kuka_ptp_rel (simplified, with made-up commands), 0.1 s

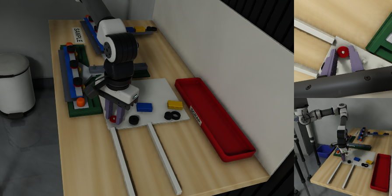R joints -45 96 105 120 91 74 64, 644 -97 21, -1 -1 -100, -67 74 0, 26. Torso joints 639. Base. Camera 512 -601 536, 31 71 -64, 95 -29 15

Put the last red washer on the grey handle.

PTP_REL {A1 -0.64, A2 0.96, A3 -1.37, A4 0.42, A5 -1.45, A6 0.71, A7 0.41}
GRIP(18.9)
